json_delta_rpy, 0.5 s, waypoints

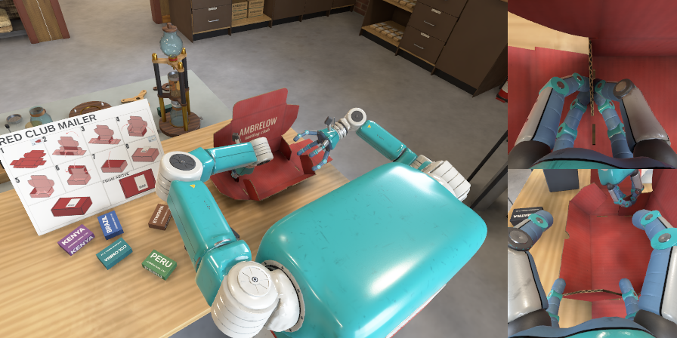R 428 -232 119, 4 92 -38, 70 -30 -65, 106, tips 0 -59 123, 60 0 123, 0 60 123, -60 0 123. L 538 -16 53, 55 1 -83, 58 -72 38, 0, tips 0 6 122, 9 0 121, 0 -7 123, -7 0 123. Base. Camera -119 420 861, 55 -43 -71, -55 -83 8

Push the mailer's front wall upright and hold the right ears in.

{"right": {"position": {"x": 44.3, "y": -1.6, "z": -2.8}, "rotation": {"roll": -0.1, "pitch": 0.1, "yaw": 0.0}, "thumb": {"thumb_x": 0.0, "thumb_y": -1.6, "thumb_z": 0.0}, "index": {"index_x": -0.4, "index_y": 0.0, "index_z": 0.1}, "middle": {"middle_x": 0.0, "middle_y": 1.2, "middle_z": 0.4}, "ring": {"ring_x": 0.4, "ring_y": 0.0, "ring_z": 0.1}}, "left": {"position": {"x": 0.6, "y": -0.4, "z": -6.7}, "rotation": {"roll": 0.0, "pitch": 0.8, "yaw": -0.3}, "thumb": {"thumb_x": -1.0, "thumb_y": -21.0, "thumb_z": -15.9}, "index": {"index_x": -25.0, "index_y": 2.0, "index_z": -17.0}, "middle": {"middle_x": -2.0, "middle_y": 31.0, "middle_z": -28.0}, "ring": {"ring_x": 31.0, "ring_y": 2.0, "ring_z": -27.0}}, "base": {"forward": -0.6, "left": 0.0, "turn_left": 0.0}}
